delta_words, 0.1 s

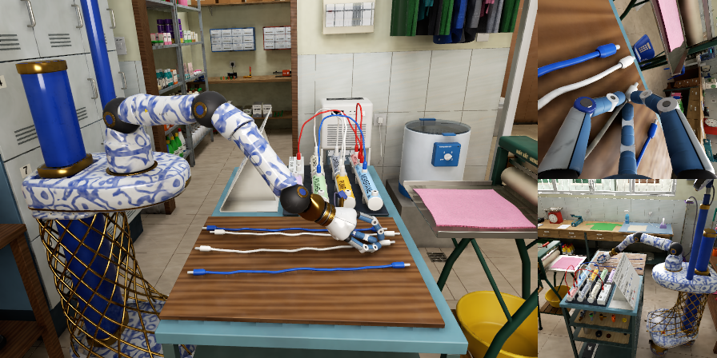R 260 516 832, 84 54 6, 33 -42 -84, 10, tips 0 -13 146, 12 7 147, -11 7 147. Base. Camera 1345, -1 37 93, 100 4 0

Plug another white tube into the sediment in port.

R down 3 near 1 tipaway 0 close 9t500504501i495497500m504497500 B500500500
